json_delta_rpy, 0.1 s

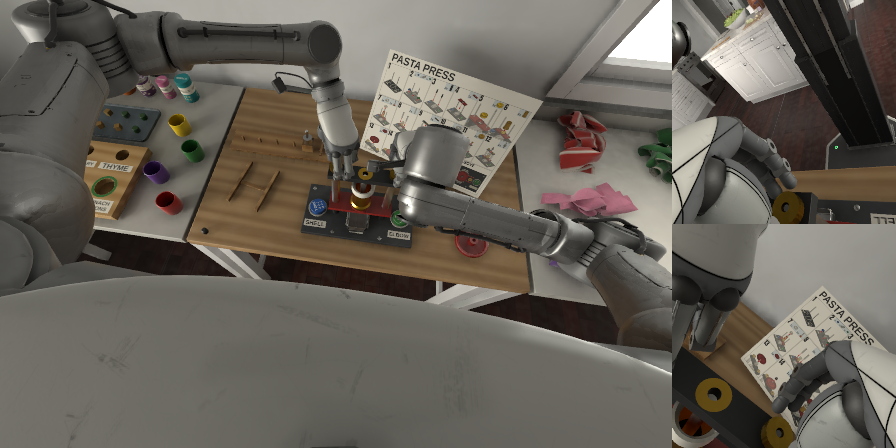R 495 -73 1048, 0 0 -100, 100 6 0, 43, tips 14 25 134, 25 77 135, 8 91 137, -11 44 70. L 497 69 1046, 0 0 -100, 83 55 0, 36, tips 14 -25 134, 26 -77 135, 7 -77 135, -11 -43 70. Base. Head 9 66. Camera 114 9 1581, 40 6 -91, 15 -99 0

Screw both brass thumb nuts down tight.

{"right": {"position": {"x": -0.4, "y": 0.2, "z": -0.1}, "grip": 0.38, "middle": {"middle_x": -0.7, "middle_y": -9.6, "middle_z": -1.0}}, "left": {"grip": 0.34}}
